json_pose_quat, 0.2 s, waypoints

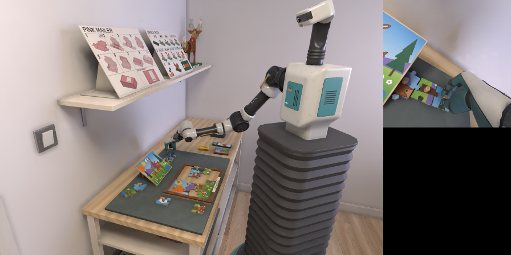R 461 -555 38, 0 0 -100, 70 -71 0, 4, tips 15 37 125, 24 55 126, 6 57 125, -10 41 59, -21 41 54. Base. Camera 784 775 742, -31 -88 -36, -95 32 1
{"arm": {"position": [0.461, -0.555, 0.038], "rotation": [0.000, 0.926, 0.378, 0.000], "gripper": 0.004, "thumb": [0.015, 0.037, 0.125], "index": [0.024, 0.055, 0.126], "middle": [0.006, 0.057, 0.125], "ring": [-0.010, 0.041, 0.059], "little": [-0.021, 0.041, 0.054]}, "base": [0.000, 0.000, 0.000]}

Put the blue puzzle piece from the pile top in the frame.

{"arm": {"position": [0.462, -0.552, 0.052], "rotation": [0.000, 0.926, 0.378, -0.001], "gripper": 0.000, "thumb": [0.016, 0.043, 0.123], "index": [0.023, 0.052, 0.124], "middle": [0.006, 0.053, 0.124], "little": [-0.021, 0.041, 0.053]}}
